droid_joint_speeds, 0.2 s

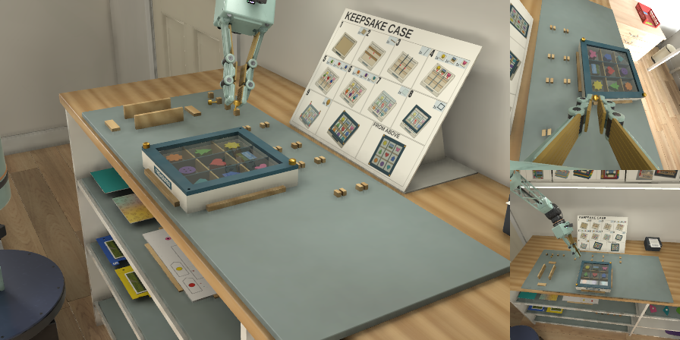R joints 68 42 101 -49 55 106, 115 -777 118, -61 -14 -78, -56 78 29, 13. Torso joints 48. Base. Camera -1074 -1293 546, 84 33 -43, 37 -93 0

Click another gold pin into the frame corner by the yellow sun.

[0.16, 0.01, -0.20, 0.45, -0.01, 0.82, 1.00, 0.000, 0.000, 0.000, 0.00]
